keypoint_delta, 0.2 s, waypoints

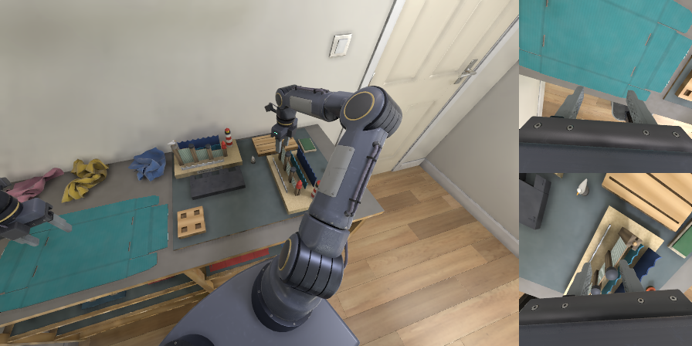R 96 574 608, 0 100 0, 65 0 76, 44. L -579 530 209, 0 100 0, 86 0 50, 67. Base. Head -36 51. Camera 747, 0 78 63, 100 0 0

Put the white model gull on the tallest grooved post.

R460527518490500511509500490 L500500500 B500500500
